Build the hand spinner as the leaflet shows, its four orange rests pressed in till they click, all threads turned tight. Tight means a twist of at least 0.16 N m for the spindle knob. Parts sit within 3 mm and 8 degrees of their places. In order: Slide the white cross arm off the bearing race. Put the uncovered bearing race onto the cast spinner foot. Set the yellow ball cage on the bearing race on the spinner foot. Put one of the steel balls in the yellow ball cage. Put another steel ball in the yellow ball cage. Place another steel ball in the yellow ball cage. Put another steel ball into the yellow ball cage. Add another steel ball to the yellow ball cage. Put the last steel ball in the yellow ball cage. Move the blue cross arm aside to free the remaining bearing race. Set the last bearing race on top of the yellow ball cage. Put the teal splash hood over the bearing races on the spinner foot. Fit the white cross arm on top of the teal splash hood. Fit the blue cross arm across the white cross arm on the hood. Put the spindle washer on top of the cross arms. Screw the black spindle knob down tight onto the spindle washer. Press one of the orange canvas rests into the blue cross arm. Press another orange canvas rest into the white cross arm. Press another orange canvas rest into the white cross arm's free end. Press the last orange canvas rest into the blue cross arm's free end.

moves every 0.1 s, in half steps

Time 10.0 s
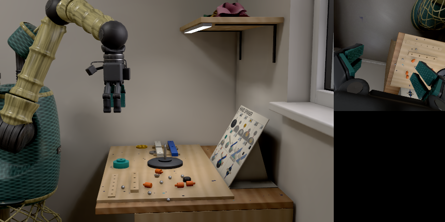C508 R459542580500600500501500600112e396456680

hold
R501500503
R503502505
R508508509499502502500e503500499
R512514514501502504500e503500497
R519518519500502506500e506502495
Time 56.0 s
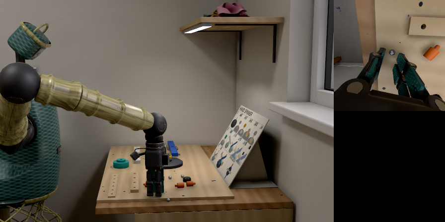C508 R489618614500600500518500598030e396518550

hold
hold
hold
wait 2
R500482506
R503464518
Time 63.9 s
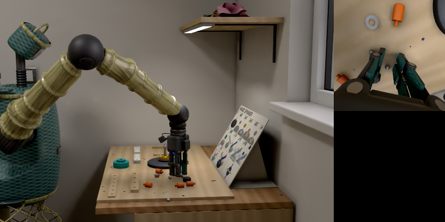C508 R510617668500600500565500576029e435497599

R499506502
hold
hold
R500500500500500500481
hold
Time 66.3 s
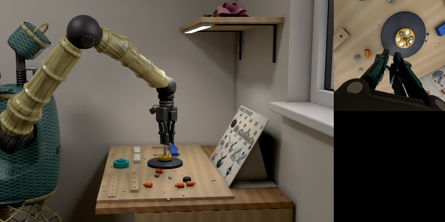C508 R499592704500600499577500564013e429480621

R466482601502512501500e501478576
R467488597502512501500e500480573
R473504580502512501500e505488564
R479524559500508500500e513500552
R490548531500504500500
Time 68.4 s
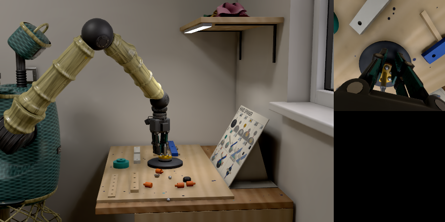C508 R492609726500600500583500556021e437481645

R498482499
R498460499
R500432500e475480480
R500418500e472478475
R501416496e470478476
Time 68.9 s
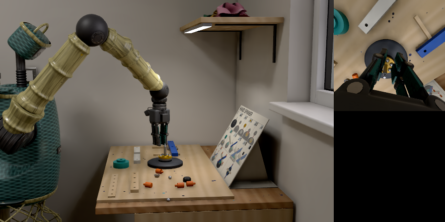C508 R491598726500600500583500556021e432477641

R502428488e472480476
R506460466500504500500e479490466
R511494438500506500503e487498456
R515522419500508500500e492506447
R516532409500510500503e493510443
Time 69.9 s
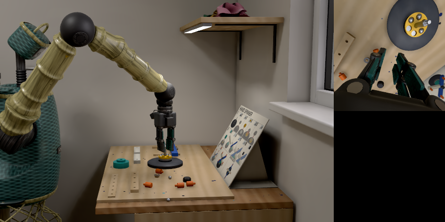C508 R498598688500600500590500544029e425479615

R515534404500510500500e491518449
R517534405500510500500e491520449
R517532407498510499500e492520451
R516530417498510499500e494518458
R513524433498508499500e496516467
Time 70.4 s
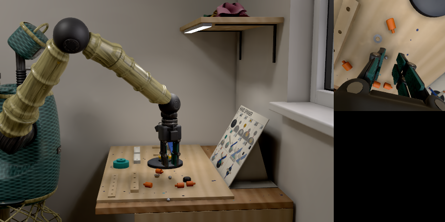C508 R503607663500600501593500536029e422484600

R508516454e496510480
R505510472498502499500
R502504488
hold
R499498502500500500500
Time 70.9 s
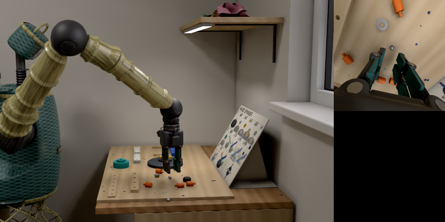C508 R504609655500600500594500533029e422486597

hold
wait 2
R499512502
R499524502
R501534503
R501534503
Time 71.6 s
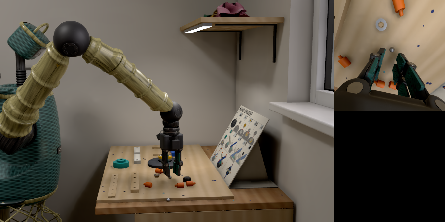C508 R504613656500600500594500533029e424487599

R500528500e515512500
R500518500e509512497
R500508500
hold
R499498502500500500481
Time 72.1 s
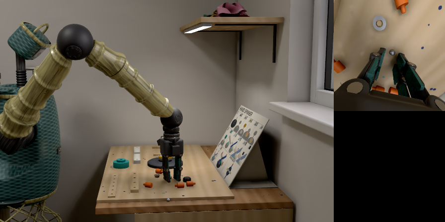C508 R504618656500600500594500533029e426489599

hold
R500500500
hold
hold
hold
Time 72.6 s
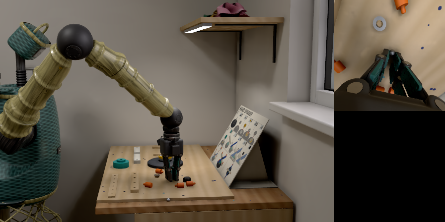C508 R504618656500600500594500533013e426489599

R501482504500500500497
R500466515
R498464541
R495474570e512484542
R496480591e521484555
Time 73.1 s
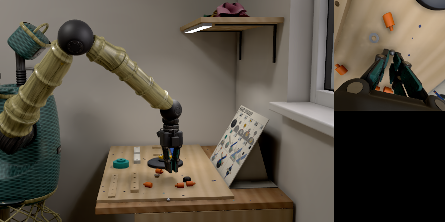C508 R504612664500600500594500533013e426485604

R497482597e522486564
R495480601e521486567
R495480601e519488567
R495480601e517488566
R495482597e518492564
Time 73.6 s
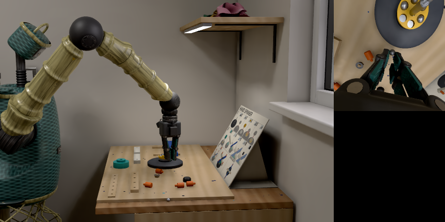C508 R503606694500600500594500533013e431481622

R496484587502502501500e514494557
R496486572e510496547
R497490549e507498532
R497494529e505500518
R500498513e502500507
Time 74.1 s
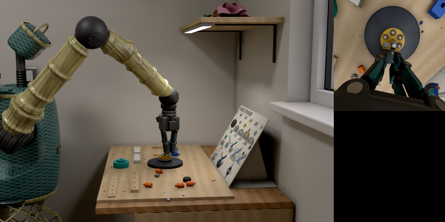C508 R502603708500600500595500533013e433480634

Re502500501
hold
hold
R498512499
R498524499
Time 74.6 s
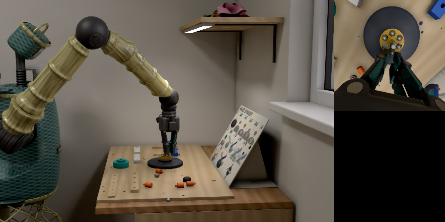C508 R502605708500600500595500533013e434480634

R498526499
R500520500500500500508e508508502
R500510500e506506500
Re503502499
hold
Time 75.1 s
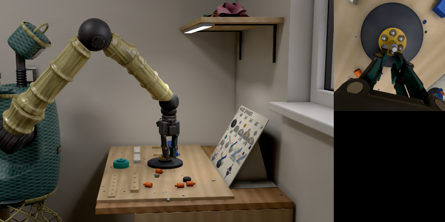C508 R502609708500600500595500532021e436482635

R497500501
hold
hold
hold
R500486494
R499474483
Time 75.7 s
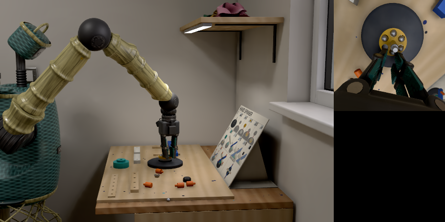C508 R502609708500600500595500532021e435481634

R499480458500504500500e482494465
R499496430500506500503e481498448
R501506410500506500500e477500438
R500506401500506500500e475500433
R498506401498506499500e473502433
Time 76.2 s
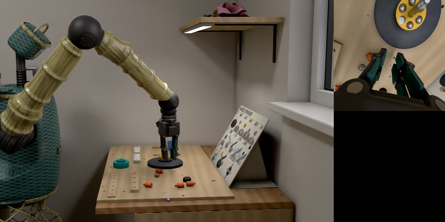C508 R502606691500600501596500529024e429480620

R498506399498508499500e472504435
R499508397500508500500e470506434
R499506397500508500503e470506436
R498506399498508499500e469510438
R500506401497506501504e468510442
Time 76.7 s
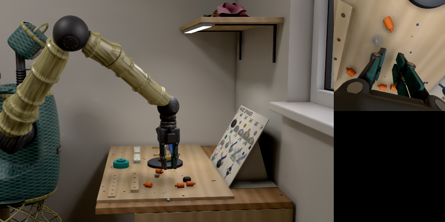C508 R501608661500600501598500521027e421482602

R500506401497506501500e467512444
R498506399498508499500e467512444
R498506399500508500500e466514443
R498506399500506500500e467516446
R498506399498506499500e466518447
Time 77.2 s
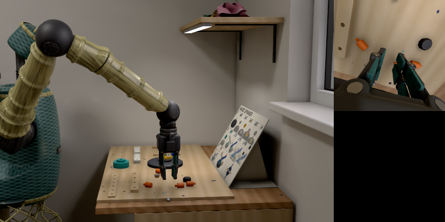C508 R501610633500600501599500515028e412487585

R498506399498508499503e468518450
R500506399498508499503e468520454
R500506401497506501500e470520457
R498504413497506501500e474518462
R499502429498506499500e478514470
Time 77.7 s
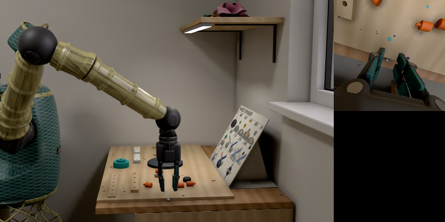C508 R500612607500600500600500509031e403492572

R500502452
R501502471500502500500
R500500487
hold
hold
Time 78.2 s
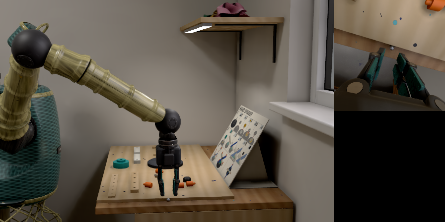C508 R500613599500600501600500507031e400494569

hold
hold
R499512502
R501526503
R501534503
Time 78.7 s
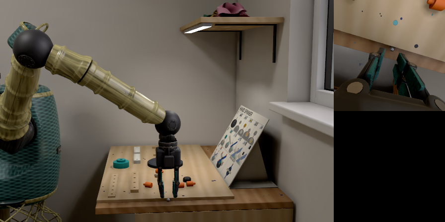C508 R500615600500600500600500507031e402495569

R501532503e515510500
R499524502e511510499
R499516502e509508499
R500508500e504504499
Re502500501
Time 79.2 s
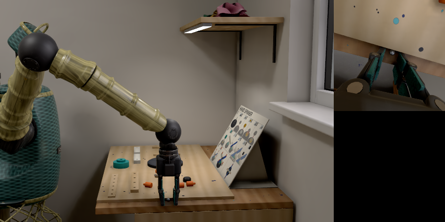C508 R500622600500600500600500507031e405497569

hold
R499498502498500499479
hold
R499498502500500500500
hold
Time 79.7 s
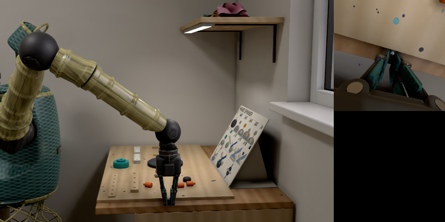C508 R500621600500600500600500507013e405496570

hold
hold
R500482506e492496500
R500468515500502500500e489488503
R497466543500506500500e498478520
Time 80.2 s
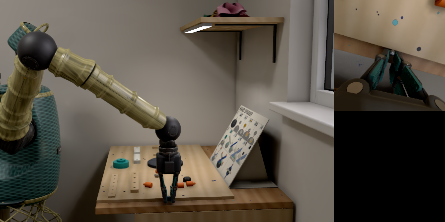C508 R500618601500600500600500506013e404495570

R494474572500510500500e513470538
R494484592500512500500e522464551
R492486600500514500500e526464558
R491488602500514500500e526466563
R493488603500514500500e526468563
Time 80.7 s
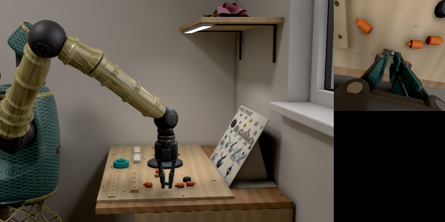C508 R499613624500600500600500495013e409486584

R493486603502514501500e526470565
R491488602502514501500e525472567
R493486603502514501500e523474568
R493488603500514500500e522474570
R493488603500514500500e521476572
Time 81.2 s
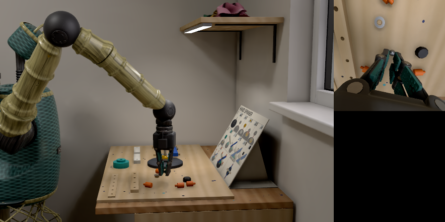C508 R497610652500600499598500482013e416478603

R493486603502514501500e520478571
R493486603502514501500e517480572
R493486603503514499500e515480574
R491488602503514499500e512482575
R491488602500514500500e512486575
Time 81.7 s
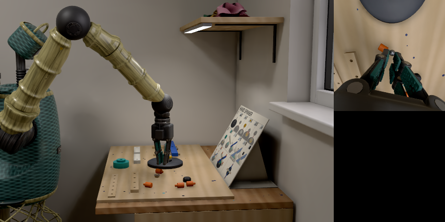C508 R495607679500600500595500469013e420472625

R493488601500512500500
R494488599502512501500
R493488588502512501500
R494490573502510501500e494484580
R495494549502508501500
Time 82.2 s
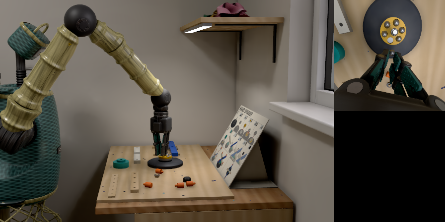C508 R493604702500600500591500459013e421468647

R497496530
R500498513
hold
hold
hold
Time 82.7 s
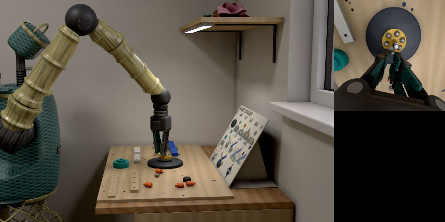C508 R493603708499600500590501457013e421468651

R498512499
R500524500e503502524
R499526502e501500536
R499520502499500497508e499500531
Re499500516
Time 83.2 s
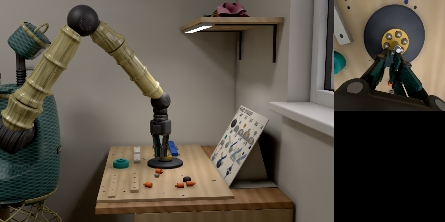C508 R493608708500600500590500457013e422468656

R501504498500500500500
R500500500
hold
hold
hold
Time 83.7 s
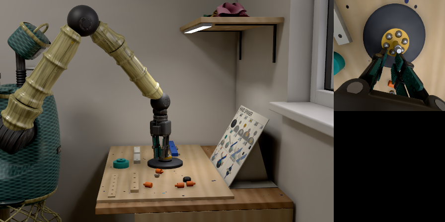C508 R493609708500600500590500457021e422468657

R500482500
R500460500
R498432499
R499418502e459474477
R502414507e463478478
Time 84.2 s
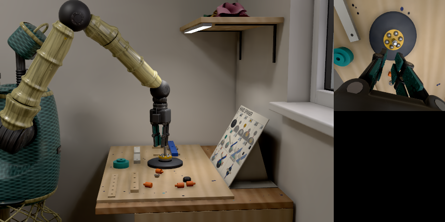C508 R493593708500600500590500457021e415464654

R502428513500498500503e473484487
R507462538500492500500e496498511
R511494564499486502508e521512534
R517520585499484502500e539524550
R519530594500482500506e547530557
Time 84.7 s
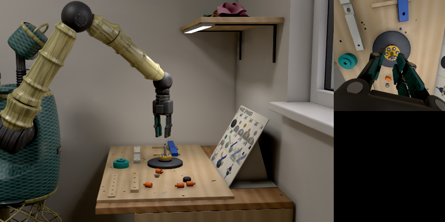C508 R496588723500600500594500466032e416464658

R518534596500480500500e548534559
R517534598500480500506e546536561
R517534598501480498500e543540562
R517532598501480498505e542542561
R519532598503478499500
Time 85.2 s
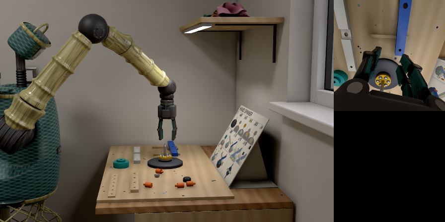C508 R501597749500600499599500485047e428475675

R519534598502480501500
R517534598502480501503e537550564
R516532595501480498500e534552559
R516526583501482498500
R514522567503486499500
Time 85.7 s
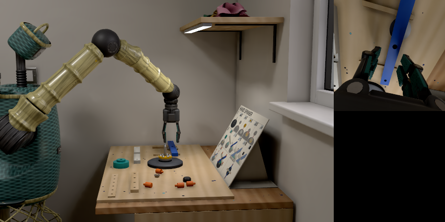C508 R506605773500600499600501502050e438488692

R508516547503490499500
R504510528
R502502513500498500500
hold
hold
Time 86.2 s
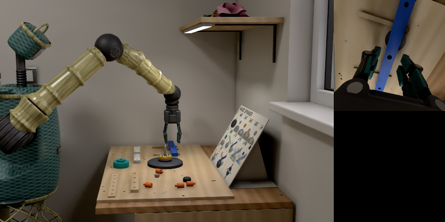C508 R507607779499600500600501506050e439493697

hold
R500512500
R502524501
R503532499
R501532498501498498500e513514500
R499526497e511512499
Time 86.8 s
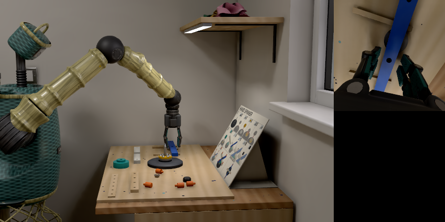C508 R507613779500600500600500507050e441495698

R500518500
hold
hold
R501500498500500500471
hold
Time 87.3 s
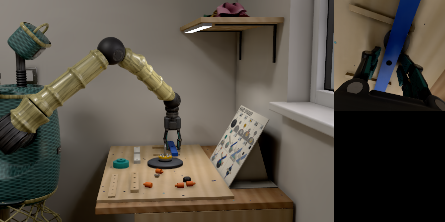C508 R507616779500600500600500507049e442496698

R500500500
hold
hold
hold
R492484500
R478472495
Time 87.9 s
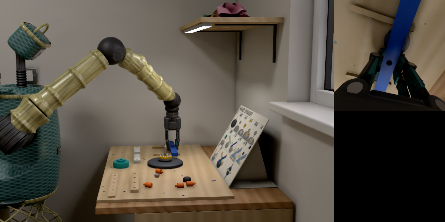C508 R507616779500600500600500507029e441495698

R449476488
R425490485e466454487
R419502485e468460490
R431508487e473470492
R457516491e492490493
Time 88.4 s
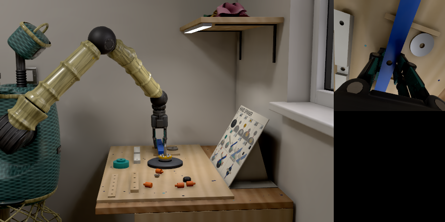C508 R491612776501600500600499507029e433485695

R482518497e511506493
R498514499
R500506500499502502520
hold
R499500502500500500500
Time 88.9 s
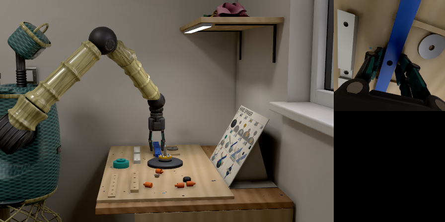C508 R487615775500600500600500506050e434486695

hold
R500500500
hold
hold
R500482500
R503464503
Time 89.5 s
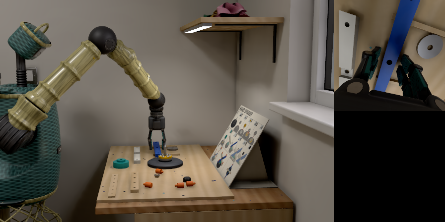C508 R487614775500600500600500506050e434485694

R517454512
R534458525500500500516e508510502
R554482542e526534519
R565506552500500500526e543558528
R565518552e547564530
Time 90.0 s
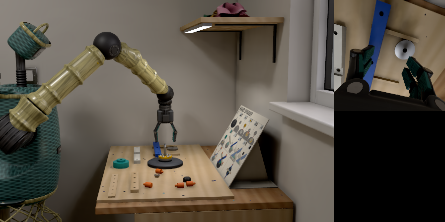C508 R500608784499600500600501506078e438491697

R556516543e544560520
R537510528e536548507
R522508517e523532499
R510504507
R503500503
